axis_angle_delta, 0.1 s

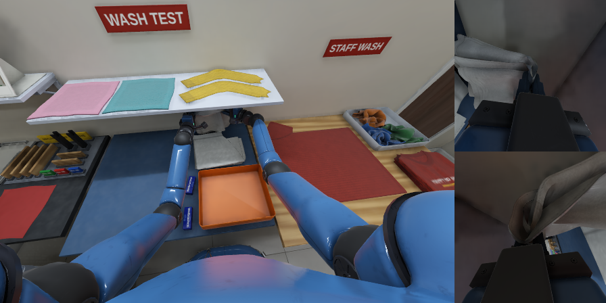R 827 -52 1007, 66 75 -7, -9 -1 -100, 14. L 804 108 1004, 98 -15 -9, 9 1 100, 9. Base. Head -6 52. Camera 106 -8 1532, 61 -7 -79, -11 -99 0

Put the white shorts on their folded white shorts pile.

right position: -1.1 -0.1 -1.6; rotation: -0.14 0.99 0.00 2.1; gripper: 0.0
left position: -1.1 -0.1 -1.6; rotation: -0.14 0.99 0.00 2.1; gripper: 0.5
base: 0.0 0.0 0.0
head: 0.1 0.1
